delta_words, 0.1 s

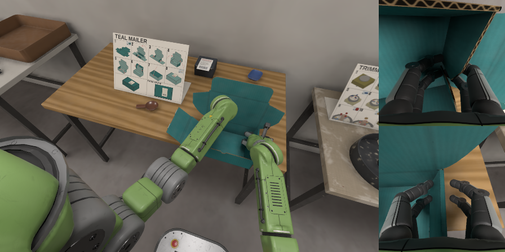R 293 664 425, 24 69 68, 94 0 -33, 31, tips 18 -23 146, 18 24 146, -18 24 146, -18 -29 147. L 65 704 461, -22 96 16, -91 -26 32, 0, tips 18 9 147, 18 -4 144, -18 -4 144, -18 10 147. Base. Camera 1500, 0 80 60, 100 0 0

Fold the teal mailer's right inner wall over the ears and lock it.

R left 1 down 8 near 4 tipnear 5 tipleft 2 close 7t500502500i500496499m500496499r500503499 L left 1 down 10 near 2 tipaway 0t500483492i500517492m500518491r500475488
